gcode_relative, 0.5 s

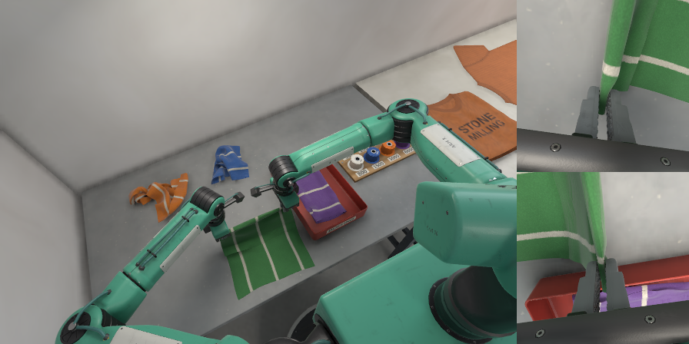R 511 28 99, 1 0 -100, 100 1 1, 8. L 517 257 100, 1 0 -100, -100 0 -1, 9. Base. Camera 87 242 957, 56 -18 -80, -42 -90 -9

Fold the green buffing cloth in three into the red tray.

T1 G91 G1 X-31.7 Y4.6 Z55.3 A0.0 B0.0 C0.0 S5.3
T2 G91 G1 X-30.7 Y5.4 Z55.7 A0.0 B0.0 C0.0 S4.9
